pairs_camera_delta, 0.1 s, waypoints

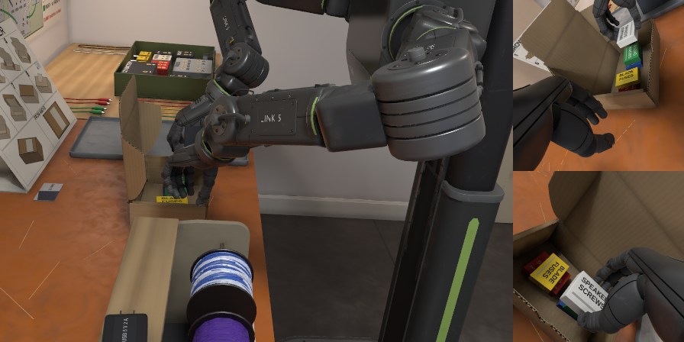R -129 -37 1120, -9 90 43, -98 0 -20, 35, tips 13 13 105, 18 61 105, 3 61 105, -10 60 102, -23 56 91. L -102 39 925, -14 87 47, 67 44 -60, 20, tips 12 -23 104, 18 -55 105, 3 -56 105, -11 -56 102, -23 -58 91. Base. Camera 563, 9 -90 -42

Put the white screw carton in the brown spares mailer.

R: position x=-27 y=+51 z=-41 rotation rx=-0.7 ry=+0.2 rz=+0.3 grip=-15 thumb thumb_x=+0 thumb_y=+15 thumb_z=-2 index index_x=+0 index_y=-9 index_z=-2 middle middle_x=+0 middle_y=-4 middle_z=-1 ring ring_x=+0 ring_y=-2 ring_z=+0 little little_x=+0 little_y=+0 little_z=+0 | L: position x=+0 y=+0 z=+0 grip=+1 thumb thumb_x=+1 thumb_y=-1 thumb_z=+1 index index_x=+0 index_y=+0 index_z=+0 middle middle_x=+0 middle_y=+0 middle_z=+0 little little_x=+0 little_y=+0 little_z=+0 | base forward=+0 left=+0 turn_left=+0.0
